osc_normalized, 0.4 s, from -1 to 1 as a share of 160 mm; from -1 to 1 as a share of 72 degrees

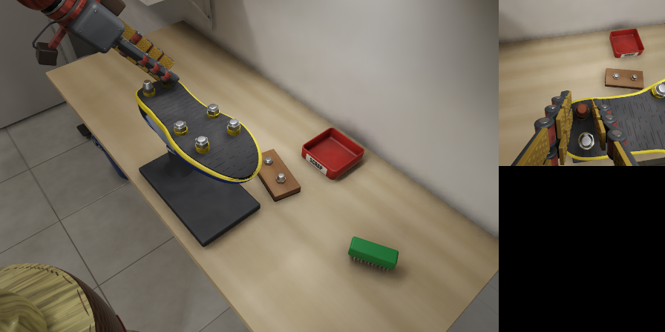R 463 147 246, 59 -3 -81, -5 -100 1, 27. Camera 255 -394 632, 39 54 -75, 81 -59 -1

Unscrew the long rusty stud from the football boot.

[0.010, 0.016, 0.005, 0.003, -0.005, -0.431, 0.59]
